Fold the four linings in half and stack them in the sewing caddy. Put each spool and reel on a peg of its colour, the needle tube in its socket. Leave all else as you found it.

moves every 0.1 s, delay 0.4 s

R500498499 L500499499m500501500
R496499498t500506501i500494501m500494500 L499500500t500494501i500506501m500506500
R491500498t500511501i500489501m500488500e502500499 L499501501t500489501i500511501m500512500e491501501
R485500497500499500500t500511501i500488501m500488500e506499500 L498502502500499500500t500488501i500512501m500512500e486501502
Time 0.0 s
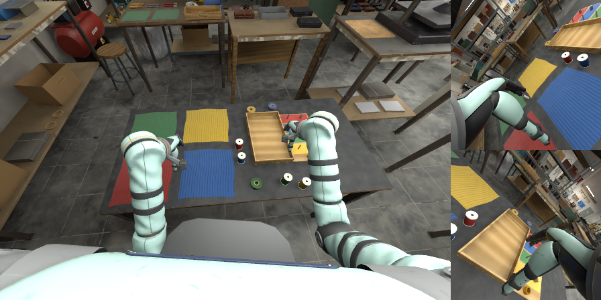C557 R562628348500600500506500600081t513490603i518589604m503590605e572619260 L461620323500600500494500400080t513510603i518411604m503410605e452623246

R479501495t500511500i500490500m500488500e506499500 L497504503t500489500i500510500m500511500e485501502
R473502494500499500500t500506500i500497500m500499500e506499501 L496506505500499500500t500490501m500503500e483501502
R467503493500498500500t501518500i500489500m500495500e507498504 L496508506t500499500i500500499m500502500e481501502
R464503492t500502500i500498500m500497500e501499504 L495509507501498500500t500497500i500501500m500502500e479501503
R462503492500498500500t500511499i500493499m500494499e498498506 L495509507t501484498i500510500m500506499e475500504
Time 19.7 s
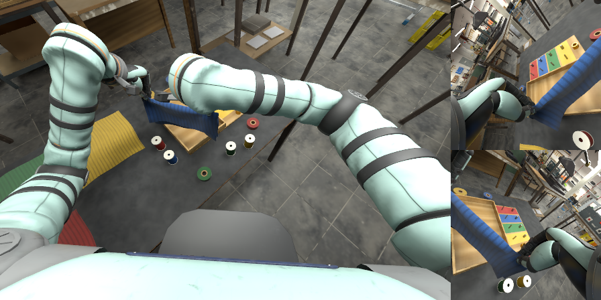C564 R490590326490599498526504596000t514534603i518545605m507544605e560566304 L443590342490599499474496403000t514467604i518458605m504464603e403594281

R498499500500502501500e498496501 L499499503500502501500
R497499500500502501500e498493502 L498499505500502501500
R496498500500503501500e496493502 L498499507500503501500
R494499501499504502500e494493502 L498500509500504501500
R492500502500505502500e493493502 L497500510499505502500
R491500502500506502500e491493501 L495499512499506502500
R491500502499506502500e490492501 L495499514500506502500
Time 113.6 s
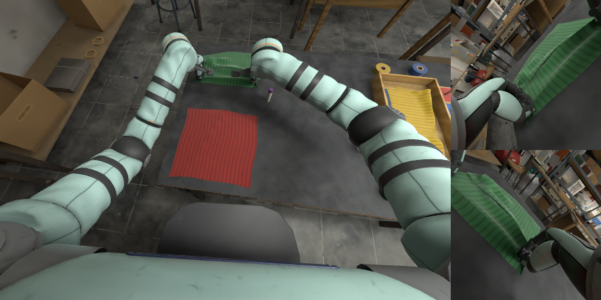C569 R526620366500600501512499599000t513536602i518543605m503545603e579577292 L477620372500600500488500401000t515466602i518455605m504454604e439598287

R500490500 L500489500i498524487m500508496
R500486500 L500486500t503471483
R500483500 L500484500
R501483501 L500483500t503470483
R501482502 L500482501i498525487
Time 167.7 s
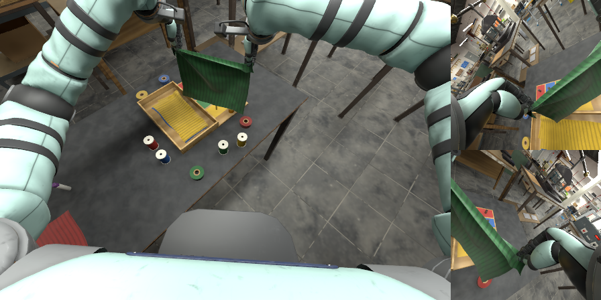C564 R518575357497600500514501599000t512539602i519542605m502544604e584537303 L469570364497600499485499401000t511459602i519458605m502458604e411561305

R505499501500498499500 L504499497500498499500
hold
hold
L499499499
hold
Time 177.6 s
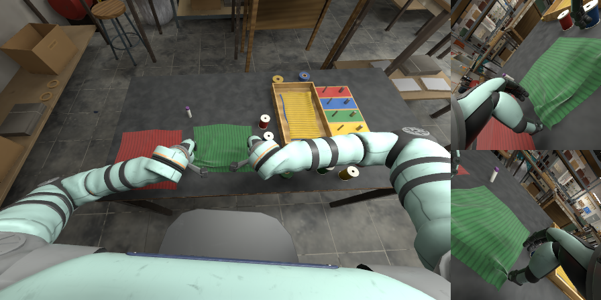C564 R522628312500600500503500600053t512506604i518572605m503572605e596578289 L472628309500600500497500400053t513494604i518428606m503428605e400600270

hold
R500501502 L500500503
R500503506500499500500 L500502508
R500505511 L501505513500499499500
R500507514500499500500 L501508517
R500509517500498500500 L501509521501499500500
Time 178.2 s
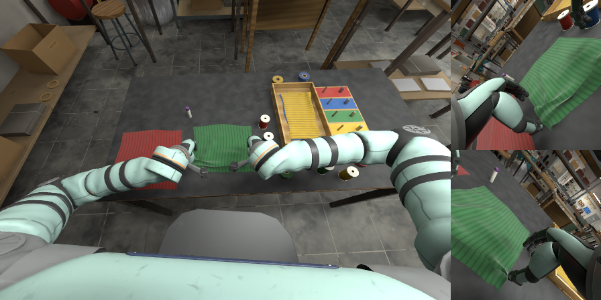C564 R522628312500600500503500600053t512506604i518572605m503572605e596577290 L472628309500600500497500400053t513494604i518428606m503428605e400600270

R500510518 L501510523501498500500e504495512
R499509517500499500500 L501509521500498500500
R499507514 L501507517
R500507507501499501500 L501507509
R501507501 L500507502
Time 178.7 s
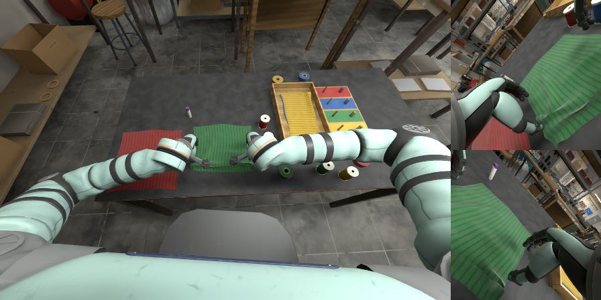C564 R522633319500600500501500600053t512506604i518572605m503572605e596577290 L473633317500600500498500400053t513494604i518428606m503428605e401599273

R501507499 L500507498
R500507499 L500507498
R500506499 L501506499
R500505499 L500505500
R500503499 L500504499
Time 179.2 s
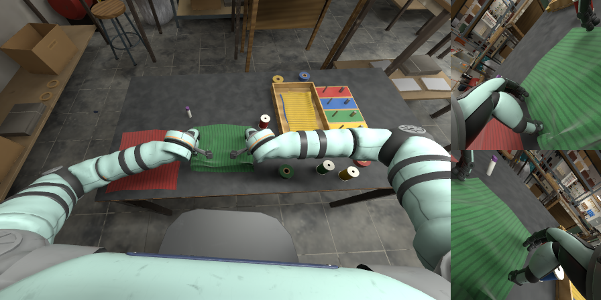C564 R522638325500600500499500600053t512506604i518572605m503572605e595578290 L473638325500600500500500400053t513494604i518428606m503428605e402597276

R500502499 L500503499
R500502499 L500502499
R500502499
L500501499
hold
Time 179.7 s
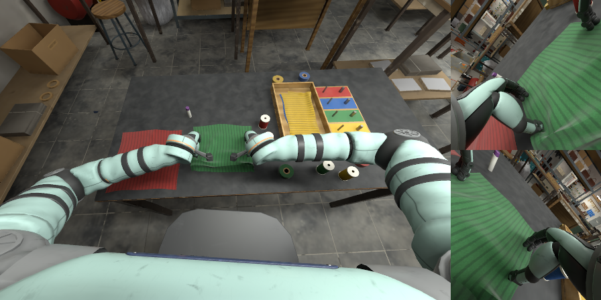C564 R522642325500600500499500600053t512506604i518572605m503572605e594580289 L473642325500600500500500400053t513494604i518428606m503428605e402598275

hold
Rt500506500i500495500m500495500 Lt500493501i500504500m500505501
hold
Ri500495500 Lt500494500i500504500m500505500
Rt501506500i500495500m500495500 Li500505500m500505500
Ri500495500 Li500505500m500501500
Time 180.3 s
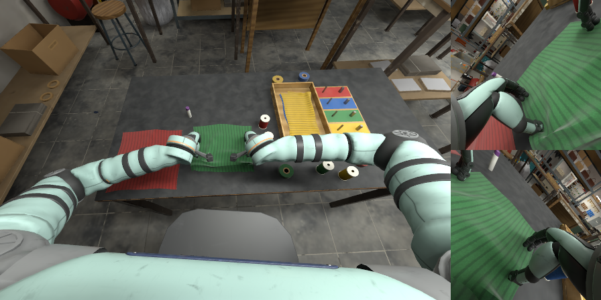C564 R522642325500600501500499600053t512506604i518572605m503572605e594580289 L473642325500600501500501400052t513494604i518428606m504428605e402599276

Ri500495500m500495500 Lt500496500i500505500
Rt500505500i500495500m500495500 Lt500496500i500506500
Rt500505500i500495500 Lt500495500
Rt500505500i500494500m500495500 Li500506500
Rt500505500m500495500 Lt500496500i500507500
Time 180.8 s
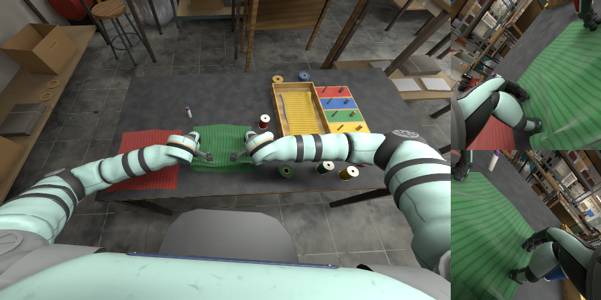C564 R522642325500600501499499600046t512509604i518566605m503569605e594580289 L473642325500600501500501400044t513489604i518435606m504429605e402599275

Rt500505500i500499499m500495500 Lt500496500i500502499
Rt500505500m500495500 Lt500496500
Rm500495500 Lt500496500
Rt501505500m500499500 Lt500496500
Rt501505500 Lt500496500m500501500
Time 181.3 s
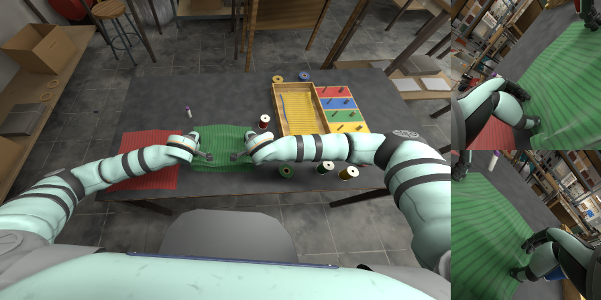C564 R522642325499600501500499600040t512512604i518565606m503564605e594580289 L473642325500600501500501400038t513485605i518437606m504430606e402599275

Rt500505500 Lt500495500
Rt500505500 Lm500501500
Rt500506500m501499500 Lt500494500
Lt500494499i500499500
Rt501502500 Lt500491498i500504500m500503500
Rt502515497i500492499m500494499 Lt502478493i500513497m500508498
Rt503529491i499483496m500489497 Lt504467486i499521493m500513497
Rt504537485i499478494m500486496 Lt504471486i499519493m500514497
Rt503527487i499482494m500487496 Lt502482491i500514495m500511499
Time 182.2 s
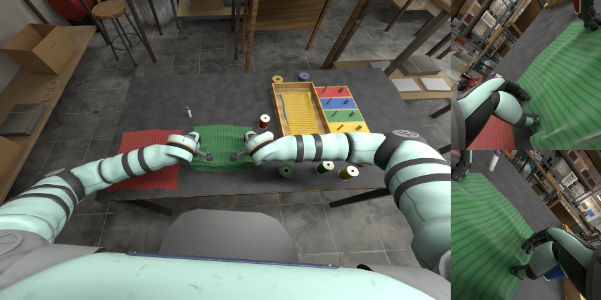C564 R522642325500600500499500600036t512515605i518564605m503564605e594580290 L473642325500600500500500400035t513481605i518438605m504428606e402599276

Rt502516492m500490497 Lt502483491i500515495m500506499
Ri500486495m500492498 Lt502482491i500517494m500504500
Rt502515492i500484494 Lt502482490i499518493m500504499
Rt502516492i500483494m501493499 Lt502481489i498520492m500504499
Rt502517491i500483493m501493498 Lm500504499
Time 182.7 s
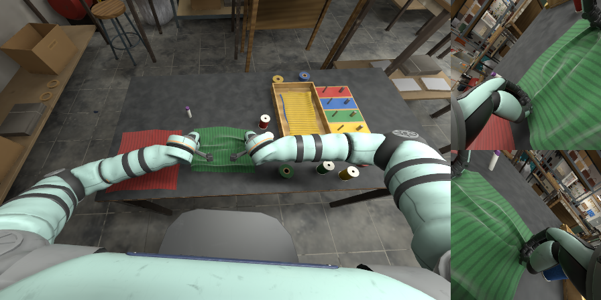C564 R522642325500600500499500600000t514540598i517551602m504553603e594580289 L473642325500600500500500400001t514460599i517449603m504443602e402599275

Rt503518490i500482492m500492497 L501501498t502480488i496521491m500505499
Rt502517490i498481492m500492497 Lt503483490i493517492
Rm500493498 Lt504486492i494516493m500504499
Rt503514492i498486494 Li495517492
Rt504514492i498486493m501494498 Lt505487492i496518491m501506499
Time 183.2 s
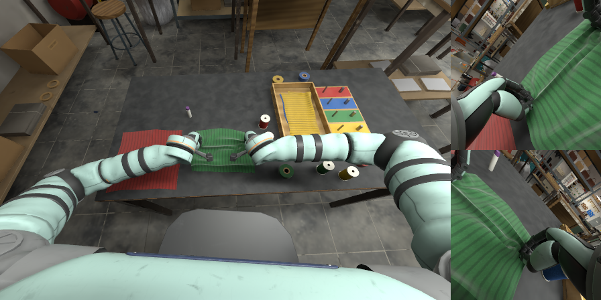C564 R522642325500600500499500600000t515542599i519550604m504548603e594580289 L473642325500600500500500400000t514455598i523452604m504448602e402599275

Rt501489507i500503503m500501503 Li499517491
Rt501490507i501502503m500499503 Lt505488492m501507498
Ri501500502m500498502
R500499500t501494504i500497501m500496501 L500498500500500500500t505488492
Rt501496503i500495500m500495500 Li499513493
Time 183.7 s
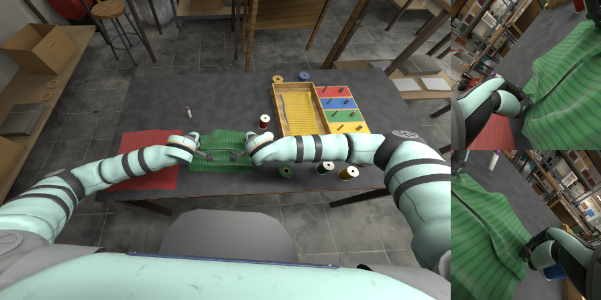C564 R522643325500600500499500600000t511547598i516545603m503544603e594581289 L473642325500600500500500400000t511449596i518456603m503447603e402599275

Rt501497502i499493498
R500501498t501502500i499491497m501496498
Rt503514493i497482493m501492496
Rt505526484i496475487m502488492 Lt505487492
Rt505528482i495474486m502487492 Lt501517508i501491504m501498502
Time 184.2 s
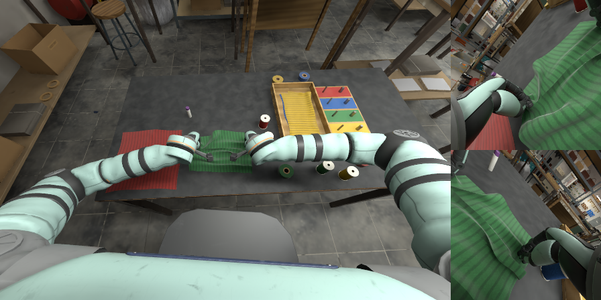C564 R522642325500600500499500600000t512543603i519546607m503541606e594580289 L473642325500600500500500400000t512448596i517461601m503449603e403599275

Rm502489493 L500499499t501513508i501495504m501502502
Rt506523485m501493496
Lt502507505i500500502m500505500
Lt503505503i500501501m500506499
Li500502500m500507499
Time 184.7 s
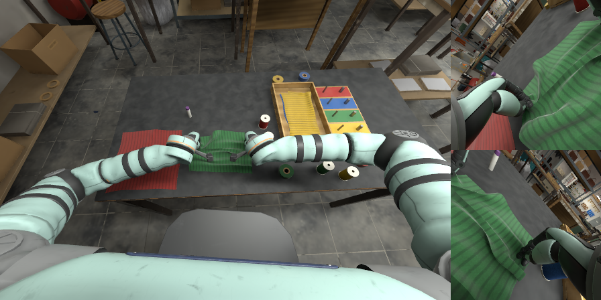C564 R522642325500600500499500600000t511549600i518539604m504533602e594580289 L473642325500600500500500400000t511449597i517460602m503448604e402599275

Li500503499m500507499
Lm500507499
Lm500508499
Lm501508498
Lm501509498
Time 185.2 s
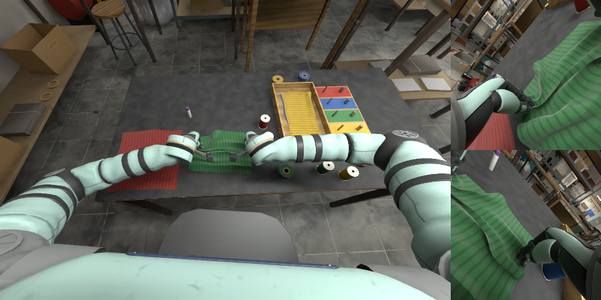C564 R522642325500600500500500600000t511550600i518538604m504533602e594581289 L473642325500600501500501400000t510457603i518459605m503450606e402599275

Lm501510498
Lt503500501m500508498
Lt504486494i498509496m501509494
Lt507473486i497517491m501514491
Lt508467480i497521487m502516490
hold
Li497520488
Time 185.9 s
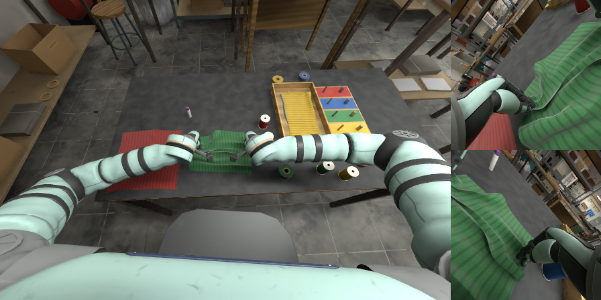C564 R522642325500600500500500600000t511550600i518538604m504533602e594581289 L473642325500600501500501400000t510458604i518460605m503454608e402598275

hold
hold
Lt508471481
hold
hold
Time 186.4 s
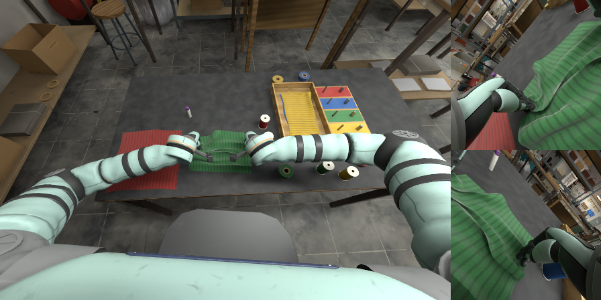C564 R522642325500600500500500600000t511550600i518538604m504533602e594581289 L473642325500600500500500400000t510454602i518463603m502455606e402599275

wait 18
Lt507475483
hold
R500498499t506519488i497483490m501496498 L500499498t507478485i497517490m502511494
R500496499t503500499i499498498m499510503 L500497498t504497498i500501499m501499498
R500494499t502472505i500520502m497529505 L500495499t501524505i501479503m500480501
R500493499t501461505i501531503m498535505 L500493500t500541504i501469502m499475501
R500493500t501462506i500527502m499532505 L500493500t501539505i500473502m500480501
R500494500t500463506i501524503m500530505 L500494499t501529501i499480500m500486499
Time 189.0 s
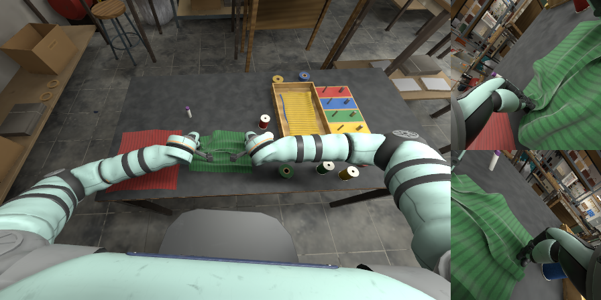C564 R522642325500600500499500600000t511550600i518538604m504533602e594580289 L473642325500600500500500400000t512450601i518462604m504457606e402599275

R500495499t500480499i500512499m501512499 L501494499i499491499m500493499
R500495499t500490500i499507499 L501495499t500506499
R500496499t500495500i499504499m501503500 L500496499
R501497499 L500497499
R501496499 L500496499
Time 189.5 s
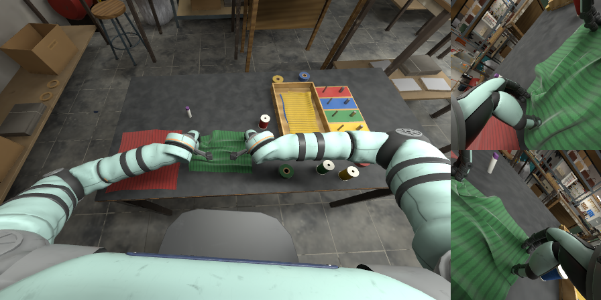C564 R522639325500600500500500600041t512514605i519567606m503568606e595579289 L473639325500600500500500400046t512489605i518431606m503431606e402598275

R500494499 L500494499
R500492499 L500492499
R500490499 L500490500
R500488499 L500488500
R500486499 L500486499
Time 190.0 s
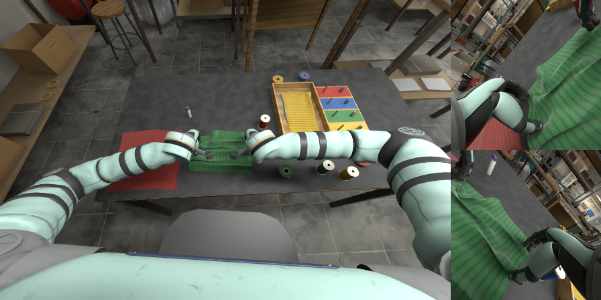C564 R522638325500600500500500600053t512507604i518572605m504572605e595579289 L473638325500600500500500400052t512493604i518428605m503428605e402598276

R500485499 L501485499
R500485499 L501485499
R500487500e501491504 L500487499e500495505
R500491499 L500491499
R500494499 L500494499
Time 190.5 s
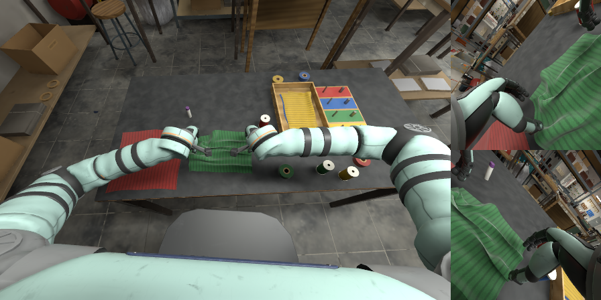C564 R522632325499600500500500600053t512507604i518572605m504572605e596577290 L473632325500600500500500400052t512493604i518428605m503428605e402597276

hold
hold
hold
hold
hold
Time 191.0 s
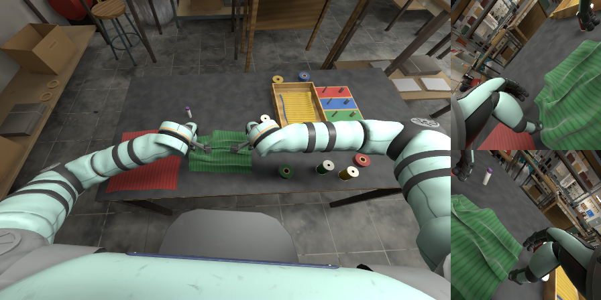C564 R522628325500600500499500600053t512507604i518572605m504572605e596573292 L473628325500600500500500400052t512493604i518428605m503428605e402596278

R500499500
L500498500
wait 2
R499499500499500500500 L501499500499500500500
R499500502498500500500 L501501501498500500500
R499502504497501500500 L501502502497501500500
R499503506495501500500 L502502502495501500500
R499504508494501500500 L502504504494501500500
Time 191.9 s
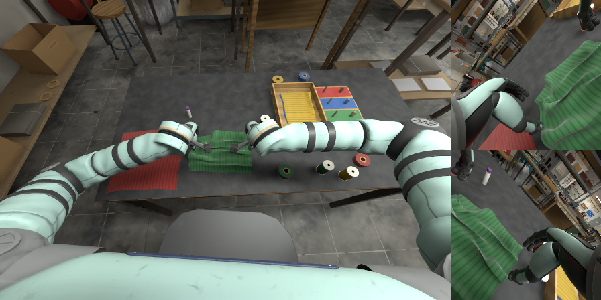C564 R522628325500600500499500600053t512507604i518572605m504572605e596573292 L473628325500600500500500400052t512493604i518428605m503428605e402596278

R498506509493502500500 L503505505493502500500
R498506510492502500500 L503505505493502500500
R498505510492501500500 L502504505493501500500
R498505509493501500500 L502504505492501500500
R498505508493502500500 L502504504493502500500
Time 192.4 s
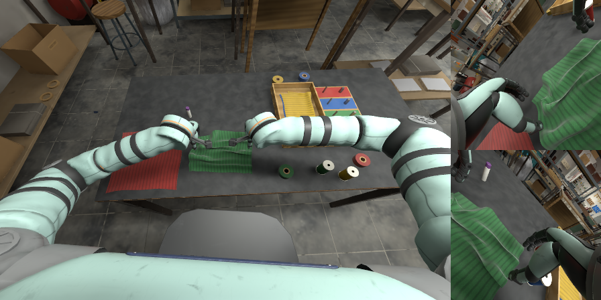C564 R521630328500600492501508600053t512507604i518572605m504572605e594573293 L474630327500600492499492400052t512493604i518428605m503428605e404595280

R499504507494502501500 L502503503495501500500
R499503505497501501500 L502503503496500500500
R500505502499500500500 L501505501
R500508500 L500508499
R500508499 L500508499
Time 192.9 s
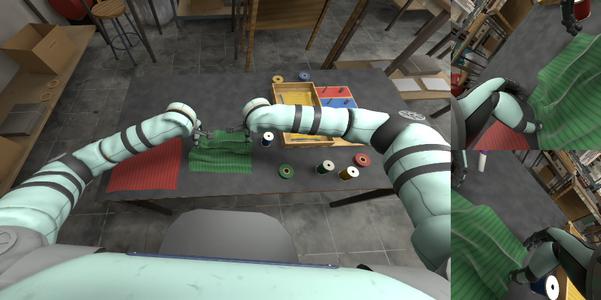C564 R520634333499597477504523597053t512507604i518572605m504572605e589572296 L475633329499598478496478403052t512493604i518428605m503428605e407594284

R500507499500500500500 L500507499
R500506499 L500507499
R501505499 L500505499
R501504499 L500503499
R500503498 L501502499
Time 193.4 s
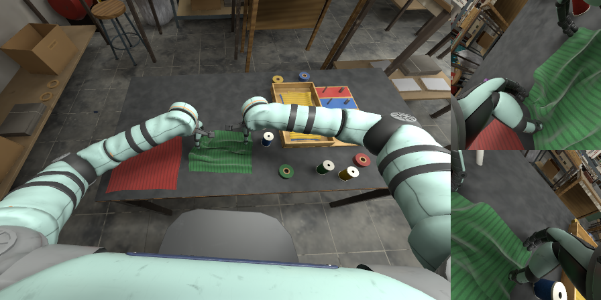C564 R520638335499597474505526596053t512507604i518572605m504572605e588574295 L475637330499597474496474403052t512493604i518428605m503428605e408595284

L501501499
hold
hold
R501503500 L500500501
R501503501m500501500 L500500503m501500500
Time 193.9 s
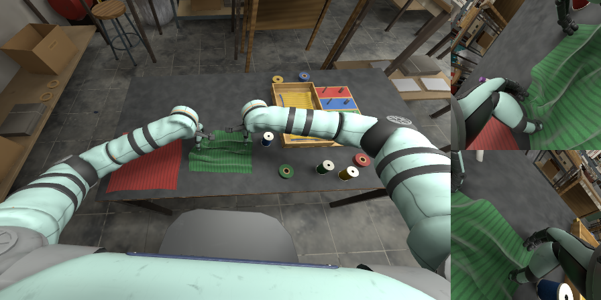C564 R520640335499597475505525597052t512507604i518572605m504572605e587576295 L475640330499597475496475403052t512493604i518428605m503428605e409596284

R501502503 L500499505i499499500
R502502504m499502500 L500499508
R502502506i500504501m499503501 L500499510i499497500
R503502509i500507501 L500499511i500497500m500498500
R503501511i500510500m500505501 L501499513i500496500
R504501512i500512500m500507501 L501499514
